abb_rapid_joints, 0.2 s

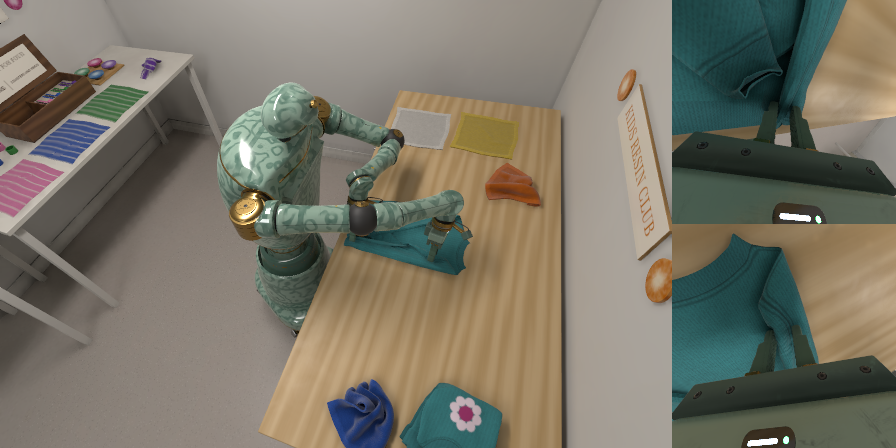R joints 105 -12 -119 37 -112 110 -160, 611 -43 827, -5 -34 -94, -14 -93 34, 23. L joints 75 22 -83 129 89 -93 131, 331 -40 821, 0 -43 -90, 0 -90 43, 18. Torso joints 219. Base. Camera 612 -736 1894, -27 54 -80, 94 34 -8
T_ROB_R: MoveAbsJ [105.2,-12.0,-119.2,37.2,-112.2,110.0,-160.2], vmax, fine, tool0;
T_ROB_R: g_MoveTo 23.4;
T_ROB_L: MoveAbsJ [75.1,21.9,-83.3,129.3,88.7,-93.3,131.0], vmax, fine, tool0;
T_ROB_L: g_MoveTo 18.3;
Set_torso [219.3];
Set_base [0.0,0.0,0.0];

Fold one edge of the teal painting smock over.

T_ROB_R: MoveAbsJ [105.1,-11.8,-119.1,37.3,-112.2,109.7,-160.1], vmax, fine, tool0;
T_ROB_R: g_MoveTo 30.3;
T_ROB_L: MoveAbsJ [75.1,21.9,-83.3,129.3,88.8,-93.3,130.9], vmax, fine, tool0;
T_ROB_L: g_MoveTo 28.4;
Set_base [0.0,0.1,0.0];
